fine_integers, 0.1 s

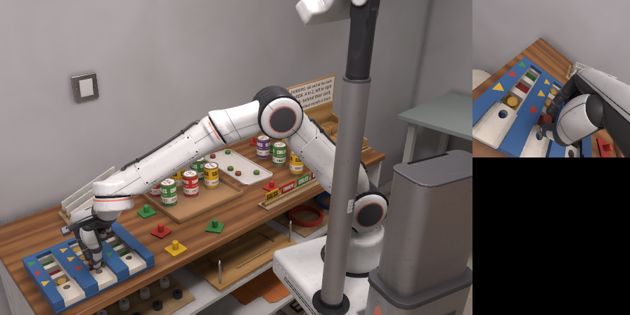R 326 659 52, 4 1 -100, 96 29 4, 9, tips 21 44 177, 22 87 178, 9 62 99, -14 58 89, -30 57 79. Base. Camera -713 709 820, 82 -38 -44, -42 -91 0
32551,65945,5229,18627,25008,500,850,2112,4432,17711,2221,8656,17849,864,6168,9927,-1374,5783,8904,-3001,5688,7948,0,0,0

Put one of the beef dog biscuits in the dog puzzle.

32650,65998,5336,18632,25006,491,1251,2112,4132,17710,2121,9056,17849,849,6150,9894,-1377,5785,8793,-2938,5668,8007,-5,-11,0
